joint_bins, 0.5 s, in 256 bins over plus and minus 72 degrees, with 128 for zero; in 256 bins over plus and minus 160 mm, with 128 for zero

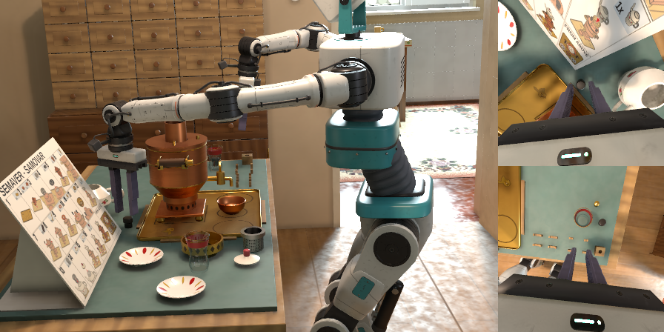R joints 102 50 -97 111 -88 84 -134, 459 -206 165, 14 4 -99, 26 -97 0, 24. L joints 86 31 -96 41 94 -82 -94, 625 351 65, 1 0 -100, 97 -25 1, 39. Torso joints 334. Base. Camera -182 1933 675, 27 -92 -28, -96 -27 -4

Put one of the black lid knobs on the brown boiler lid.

128 128 128 128 128 128 128 49 123 126 129 125 127 132 127 77 128 128 128 128
